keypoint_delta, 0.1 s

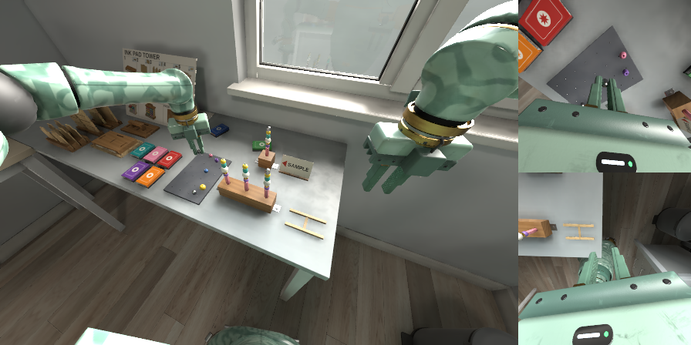R 230 264 204, -1 100 0, 99 1 -14, 26. L -209 392 456, 1 100 1, 96 -1 29, 12. Base. Camera 476, 0 74 67, 100 0 0

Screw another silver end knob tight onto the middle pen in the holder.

R500500500 L535467474496499498504499501 B500500500
